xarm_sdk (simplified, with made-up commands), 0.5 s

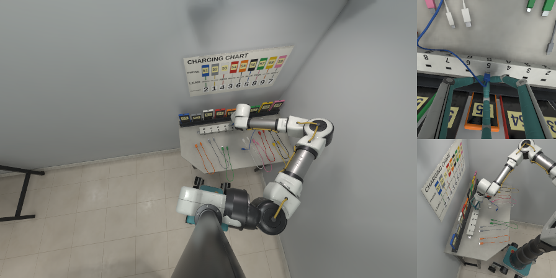R 590 -64 64, 24 9 -97, 3 99 10, 8, tips 0 -13 199, 9 10 199, -4 2 197. Base. Camera 36 4 1099, 35 7 -93, 20 -98 0
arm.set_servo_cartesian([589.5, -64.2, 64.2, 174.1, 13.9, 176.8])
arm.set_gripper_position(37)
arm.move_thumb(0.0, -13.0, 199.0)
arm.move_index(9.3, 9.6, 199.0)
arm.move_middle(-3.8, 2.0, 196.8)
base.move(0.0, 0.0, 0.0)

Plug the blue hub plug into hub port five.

arm.set_servo_cartesian([588.4, -61.1, 60.1, 174.0, 13.8, 181.2])
arm.set_gripper_position(0)
arm.move_thumb(0.0, -5.4, 196.9)
arm.move_index(1.4, 1.3, 195.8)
arm.move_middle(-1.9, 0.5, 195.9)
base.move(0.0, 0.1, 0.0)
